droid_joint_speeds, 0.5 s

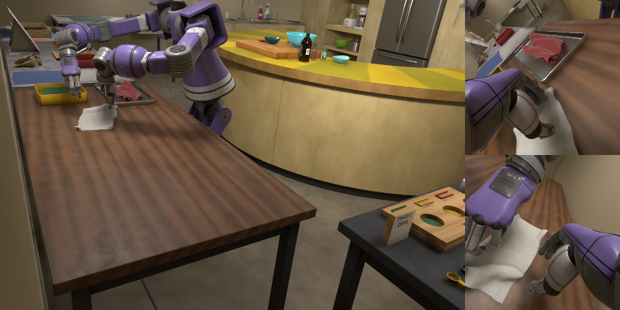R joints 96 18 -79 75 93 -58 -22, 530 71 971, -10 3 -99, 27 96 0, 51, tips 15 14 124, 23 80 125, 6 80 125, -10 40 66. L joints 87 53 -78 103 107 -66 -66, 419 130 935, 3 -1 -100, 28 96 0, 43, tips 15 -18 124, 24 -76 125, 7 -76 125, -10 -40 66. Torso joints 470. Base. Camera 786 1631 1409, -50 -76 -41, -85 52 8

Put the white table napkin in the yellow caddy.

[0.01, -0.03, 0.00, -0.02, -0.03, 0.01, 0.06, 0.46, 0.000, 0.000, 0.000, 0.000, 0.000, 0.000, 0.000, 0.000, 0.000, 0.000, 0.000, 0.000, -0.06, -0.01, 0.00, -0.13, 0.02, -0.03, -0.20, 0.55, 0.000, 0.000, 0.000, 0.000, 0.000, 0.000, 0.000, 0.000, 0.000, 0.000, 0.000, 0.000, 0.000, 0.000, 0.000, 0.000]
